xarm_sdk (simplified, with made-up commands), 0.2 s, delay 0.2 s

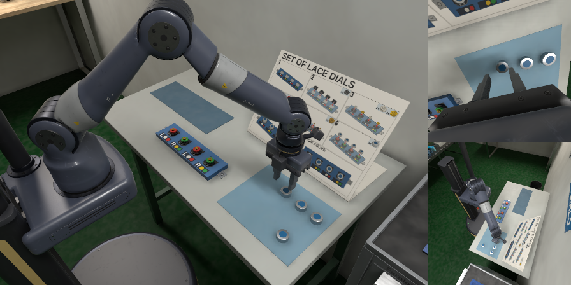R 482 -354 57, 1 1 -100, 1 -100 -1, 42. Base. Camera -6 -703 710, 45 61 -65, 77 -63 -6
arm.set_servo_cartesian([481.7, -353.5, 56.5, -179.2, -0.4, 0.8])
arm.set_gripper_position(324)
base.move(0.0, 0.0, 0.0)

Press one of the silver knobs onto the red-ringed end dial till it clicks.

arm.set_servo_cartesian([485.3, -362.1, 44.5, -179.6, -0.6, 0.8])
base.move(0.2, 0.2, 0.0)
